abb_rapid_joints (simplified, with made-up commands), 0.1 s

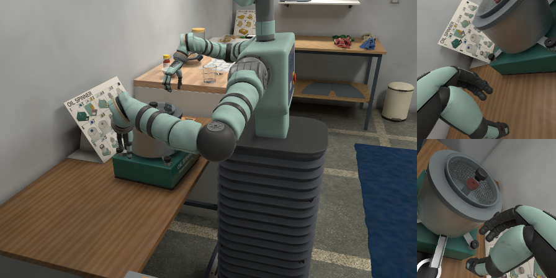R joints 53 58 -36 124 102 -86 34, 417 -117 1040, -2 1 -100, 52 86 0, 37, tips 13 15 104, 21 65 105, 5 64 105. L joints -5 78 10 116 116 -73 -6, 381 378 992, 0 0 -100, -70 72 0, 46, tips 13 -10 105, 20 -69 106, 5 -69 106. Torso joints 286. Base. Camera -149 1238 1501, 26 -86 -43, -96 -29 -1
T_ROB_R: MoveAbsJ [52.9,57.9,-36.1,123.6,101.8,-85.8,34.4], v10, fine, tool0;
T_ROB_R: g_MoveTo 37.2;
T_ROB_R: Set_thumb [12.8,14.6,104.4];
T_ROB_R: Set_index [20.6,64.5,105.3];
T_ROB_R: Set_middle [5.0,64.3,105.2];
T_ROB_L: MoveAbsJ [-4.7,78.2,10.4,116.0,116.3,-72.9,-6.5], v10, fine, tool0;
T_ROB_L: g_MoveTo 46.1;
T_ROB_L: Set_thumb [12.6,-9.9,104.5];
T_ROB_L: Set_index [20.4,-68.6,105.5];
T_ROB_L: Set_middle [5.2,-68.7,105.7];
Set_torso [286.3];
Set_base [0.0,0.0,0.0];

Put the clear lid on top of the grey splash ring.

T_ROB_R: MoveAbsJ [43.4,64.8,-29.9,126.6,101.6,-83.2,31.0], v400, fine, tool0;
T_ROB_R: Set_thumb [13.0,14.6,104.4];
T_ROB_R: Set_middle [4.9,64.7,105.2];
T_ROB_L: MoveAbsJ [-4.6,78.2,10.1,116.0,116.1,-72.9,-6.5], v20, fine, tool0;
T_ROB_L: Set_thumb [12.5,-10.0,104.5];
T_ROB_L: Set_middle [5.2,-69.6,105.7];
Set_base [0.0,-0.2,0.0];
